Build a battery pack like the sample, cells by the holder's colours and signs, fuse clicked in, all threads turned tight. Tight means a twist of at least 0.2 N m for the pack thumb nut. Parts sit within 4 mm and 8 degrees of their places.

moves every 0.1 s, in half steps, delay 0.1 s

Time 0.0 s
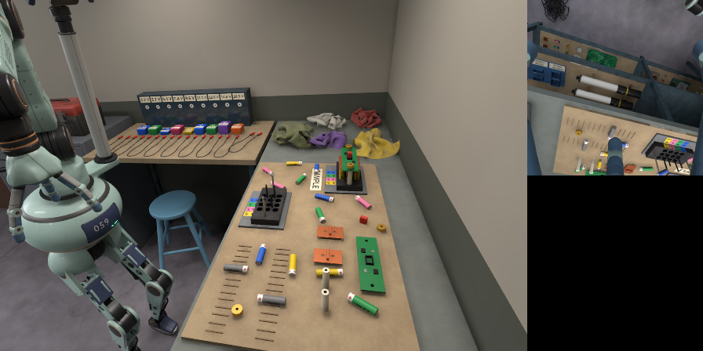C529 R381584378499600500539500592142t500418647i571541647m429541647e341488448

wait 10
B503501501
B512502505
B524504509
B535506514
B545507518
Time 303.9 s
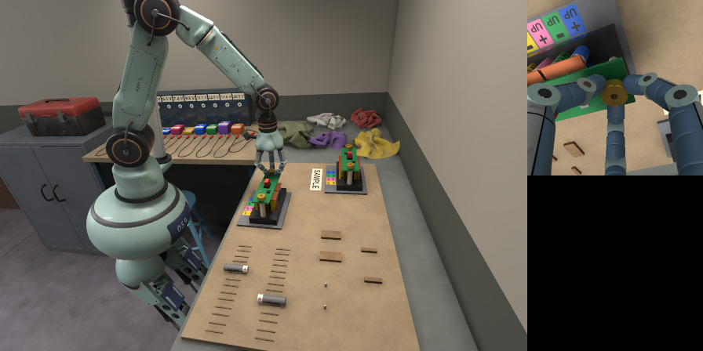C529 R498619469500600500593500536018t500482646i515509646m486509646e437494459

R499498498503618501500
R499500498501618502500m509491494
R497500499500618500500
R497498499500620500500
R497498499502620499500
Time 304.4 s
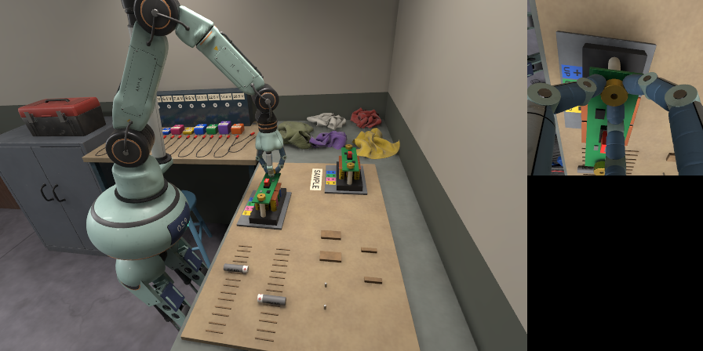C529 R497619469500600500574500433018t500482646i515508647m486509646e437494458

R498500501502620499500
R498498501501620502500
R498498501501620502500
R498500501500618500500
R498498501500620500500t500507497i491494495m506493496
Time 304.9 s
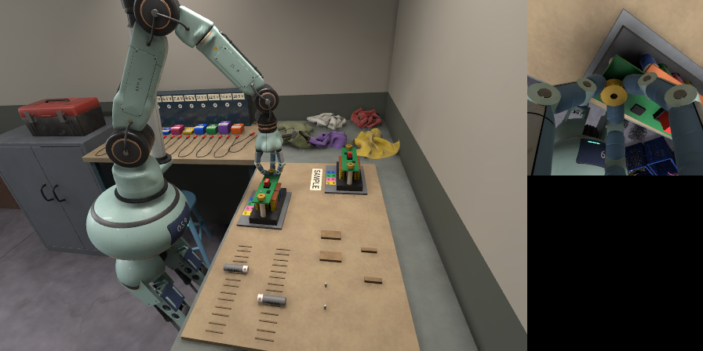C529 R497619469500600500471500404018t500482646i515508646m486509646e437494458

R498498501502620499500t500502499i497498499m502498499
R500500500502602499500t500499500i501501500m499501500
R500498500500520500500t500497500i503502500m497502500
R500500500498432501500t500496500i504503500m496502500
R500500500498388501500
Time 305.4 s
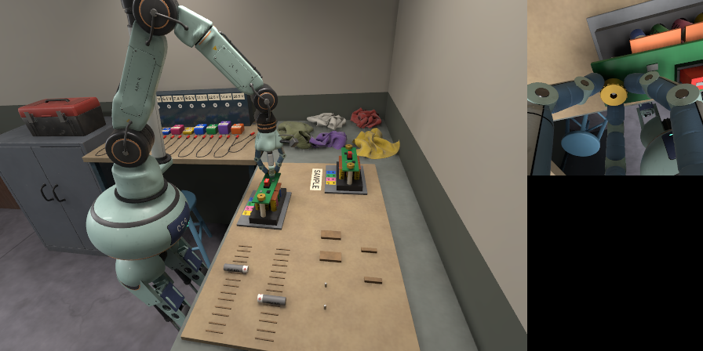C529 R497619469500600500421500439023t500479647i517509647m484510646e436494458

R502500499500380500500i503502500m497501500
R502500499500382500500m498501500
R500500500499382498500m498501500
R501500502499380498500
R501500502500380500500
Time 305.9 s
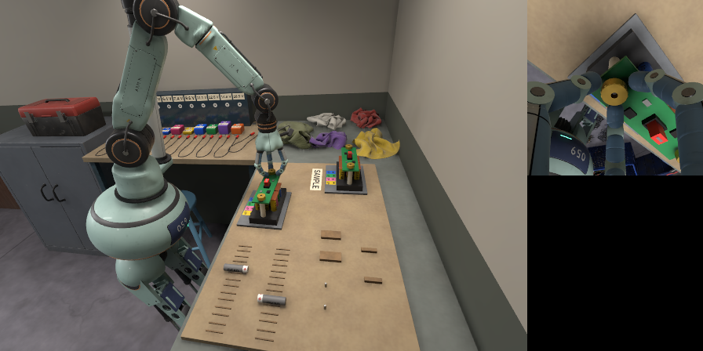C529 R497619469500600500520500402030t500477647i520512647m480512646e436494458

R500500500498380501500
R502500499500380500500
R500500500500380500500
R500500500499380498500
R501500502499382498500
